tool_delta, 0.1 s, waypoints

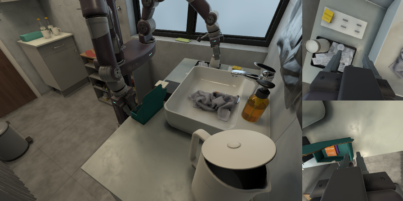R -131 471 491, 19 98 7, -61 18 -77, 24. L 394 393 876, 30 95 -12, -37 1 -93, 67. Base. Camera 559, -5 64 76, 100 7 0

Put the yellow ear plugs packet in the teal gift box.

R500501500500500500500 L523468508502502497503 B500501500
